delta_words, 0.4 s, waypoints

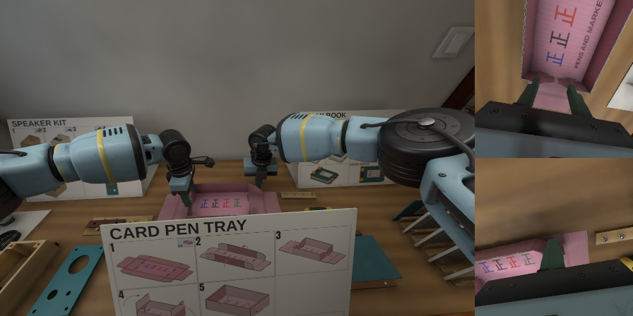R 78 458 405, 0 100 0, 100 0 3, 0. L -163 440 343, 0 100 2, 3 1 -100, 54. Base. Camera 1281, 0 62 78, 100 0 0

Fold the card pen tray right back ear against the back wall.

R left 45 near 25 tipaway 0 L down 14 tipnear 1 ccw 1 open 2 B500500500
